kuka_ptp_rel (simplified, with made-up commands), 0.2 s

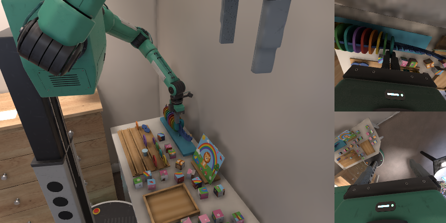R joints 141 -11 103 98 41 84 102, 420 -551 800, 0 0 -100, 0 -100 0, 110. L joints 48 50 -95 95 56 -57 71, 458 298 128, 0 0 -100, 25 -97 1, 5. Torso joints 919. Base. Camera 292 -847 889, 8 85 -52, 99 -11 -2

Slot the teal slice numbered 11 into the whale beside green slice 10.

L: PTP_REL {A1 -0.87, A2 -1.08, A3 -0.03, A4 -2.03, A5 -0.15, A6 0.80, A7 -0.49}
L: GRIP(0.0)
